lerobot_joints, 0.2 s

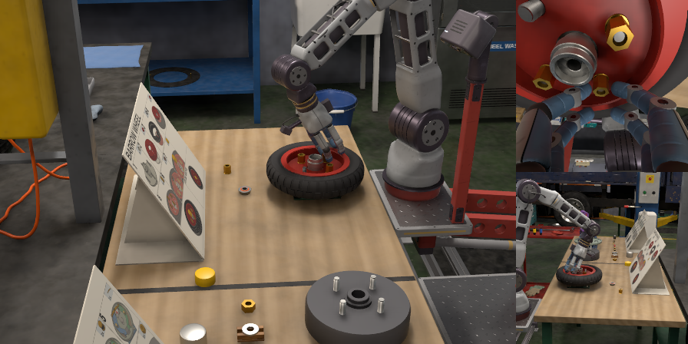R joints -24 6 120 5 80 98, 584 139 91, -44 -11 -89, 25 -97 0, 22, tips 19 -19 146, 18 19 146, -18 18 147, -18 -19 147. Torso joints 271. Base. Camera 869 1739 866, -5 -89 -46, -100 6 -1
{"j1.pos": -23.9, "j2.pos": 6.5, "j3.pos": 120.4, "j4.pos": 4.5, "j5.pos": 79.7, "j6.pos": 97.7, "grip.pos": 17, "thumb_x.pos": 18.6, "thumb_y.pos": -18.8, "thumb_z.pos": 146.4, "index_x.pos": 18.4, "index_y.pos": 19.1, "index_z.pos": 146.3, "middle_x.pos": -18.4, "middle_y.pos": 18.4, "middle_z.pos": 146.6, "ring_x.pos": -18.4, "ring_y.pos": -18.5, "ring_z.pos": 146.5, "t1.pos": 270.9, "forward.pos": 0.0, "left.pos": 0.0, "turn_left.pos": 0.0}

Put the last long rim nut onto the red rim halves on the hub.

{"j1.pos": -23.4, "j2.pos": 4.6, "j3.pos": 118.0, "j4.pos": 4.5, "j5.pos": 83.5, "j6.pos": 97.0, "grip.pos": 19, "thumb_x.pos": 18.6, "thumb_y.pos": -20.8, "thumb_z.pos": 146.4, "index_x.pos": 18.4, "index_y.pos": 21.1, "index_z.pos": 146.3, "middle_x.pos": -18.4, "middle_y.pos": 20.4, "middle_z.pos": 146.6, "ring_x.pos": -18.4, "ring_y.pos": -20.5, "ring_z.pos": 146.5, "t1.pos": 271.0, "forward.pos": 0.0, "left.pos": 0.0, "turn_left.pos": 0.0}
